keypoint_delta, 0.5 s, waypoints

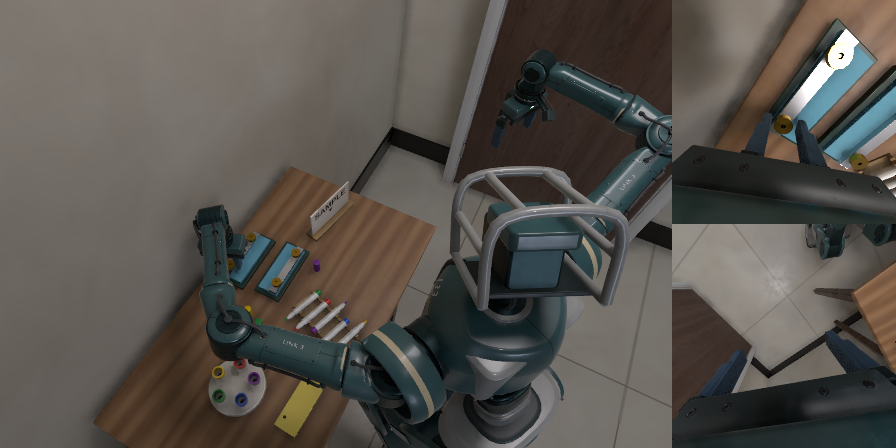R 450 914 894, 0 100 0, -81 0 -58, 110. L -299 1108 613, 0 100 0, 100 0 -9, 34. Base. Camera 1158, -1 83 55, 100 2 0

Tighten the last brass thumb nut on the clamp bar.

L500500499476500493523500509
